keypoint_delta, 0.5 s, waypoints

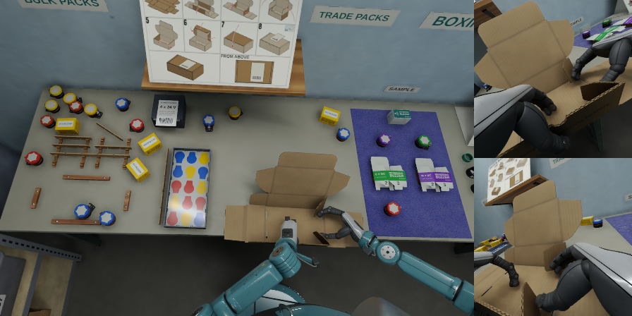R 353 1062 215, -85 53 1, 1 -1 100, 55, tips 15 12 124, 21 82 125, 4 82 125. L 247 1073 174, 28 96 -4, -1 -3 -100, 55, tips 15 -12 124, 21 -81 125, 4 -82 125. Base. Camera 1095, 5 92 40, 100 -5 0

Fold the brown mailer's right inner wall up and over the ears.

R590492486499499496501500505t500498500i500501500m500499500 L499512501500496487500503496t500500500i500500500m500496503 B500501500
